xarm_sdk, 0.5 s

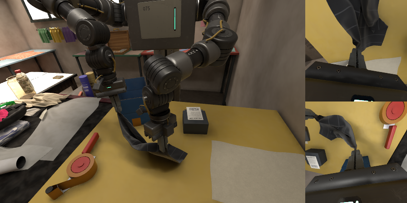R 524 -123 1032, 5 11 -99, 34 -94 -9, 2. L 620 75 941, 14 7 -99, -80 60 -7, 3. Base. Camera 957 141 1366, -81 -22 -54, -20 98 -8
right.set_servo_cartesian([524.2, -123.4, 1032.0, -175.0, -4.9, 19.3])
right.set_gripper_position(15)
left.set_servo_cartesian([620.3, 75.0, 940.6, -176.0, 7.9, -126.5])
left.set_gripper_position(20)
base.move(0.0, 0.0, 0.0)

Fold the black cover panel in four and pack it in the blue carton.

right.set_servo_cartesian([553.8, -119.1, 1049.1, -179.2, -5.8, 38.6])
right.set_gripper_position(1)
left.set_servo_cartesian([628.0, 106.8, 972.7, -175.5, 5.7, -118.0])
left.set_gripper_position(13)
